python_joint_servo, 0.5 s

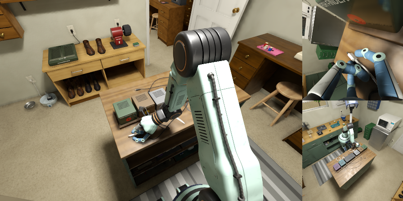R joints 11 37 126 -97 -54 -168, 391 115 873, 16 77 -62, -13 -61 -78, 28, tips 0 28 100, 18 4 143, -19 4 143. Torso joints 279. Base. Camera 43 176 1527, 60 -28 -75, -43 -90 0
arm.servo_j([0.197, 0.645, 2.196, -1.692, -0.934, -2.926])
arm.gripper.move(0.028)
arm.move_thumb(0.000, 0.028, 0.100)
arm.move_index(0.018, 0.004, 0.143)
arm.move_middle(-0.019, 0.004, 0.143)
torso.move(0.279)
base.move(0.000, 0.000, 0.000)

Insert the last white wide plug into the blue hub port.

arm.servo_j([0.195, 0.648, 2.194, -1.691, -0.933, -2.926])
arm.gripper.move(0.018)
arm.move_thumb(0.000, 0.028, 0.102)
arm.move_index(0.009, 0.011, 0.146)
arm.move_middle(-0.007, 0.009, 0.146)
